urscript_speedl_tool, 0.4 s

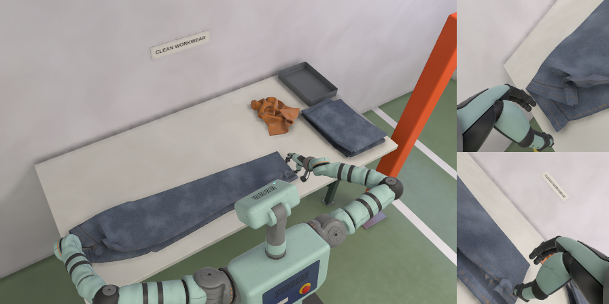R 331 1442 1196, -18 95 26, -54 -31 78, 48, tips 13 9 105, 18 70 105, 4 69 105. L -534 1447 750, 4 100 -8, 45 -9 -89, 53, tips 13 -6 105, 17 -72 106, 3 -72 105. Base. Camera 1554, 2 75 66, 100 -3 0

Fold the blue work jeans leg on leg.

speedl(in_tool([0.000, 0.000, 0.000, 0.00, 0.00, 0.00]), a=5) # right
rq_move(103) # right
set_thumb([0.000, 0.000, 0.000]) # right
set_index([0.000, 0.000, 0.000]) # right
set_middle([0.000, 0.000, 0.000]) # right
speedl(in_tool([-0.003, 0.000, -0.001, 0.01, 0.00, -0.02]), a=5) # left
rq_move(89) # left
set_thumb([-0.001, 0.009, 0.000]) # left
set_index([0.000, -0.007, 0.000]) # left
set_middle([0.000, -0.003, 0.000]) # left
set_base([0.000, 0.000, 0.000])
